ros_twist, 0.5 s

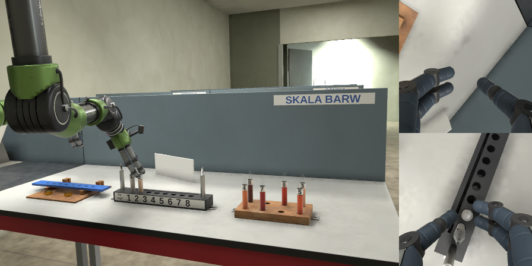R 468 13 106, 31 -32 -89, -63 -77 6, 21, tips 0 -19 146, 12 18 146, -12 19 147. L 465 443 166, 44 25 -87, 47 76 45, 30, tips 0 24 145, 12 -23 147, -12 -23 147. Base. Camera -157 -962 363, 67 73 -12, 73 -68 -4

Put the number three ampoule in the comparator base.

right_twist: {linear: {x: 0.075, y: -0.140, z: 0.134}, angular: {x: 0.00, y: -0.03, z: -0.06}}
right_gripper: {position: 0.021}
right_thumb: {thumb_x: 0.000, thumb_y: 0.000, thumb_z: 0.000}
right_index: {index_x: 0.000, index_y: 0.000, index_z: 0.000}
right_middle: {middle_x: 0.000, middle_y: 0.000, middle_z: 0.000}
left_twist: {linear: {x: 0.000, y: 0.000, z: 0.000}, angular: {x: 0.00, y: 0.00, z: 0.00}}
left_gripper: {position: 0.031}
left_thumb: {thumb_x: 0.000, thumb_y: 0.000, thumb_z: 0.000}
left_index: {index_x: 0.000, index_y: 0.000, index_z: 0.000}
left_middle: {middle_x: 0.000, middle_y: 0.000, middle_z: 0.000}
cmd_vel: {linear: {x: 0.000, y: 0.000}, angular: {z: 0.000}}
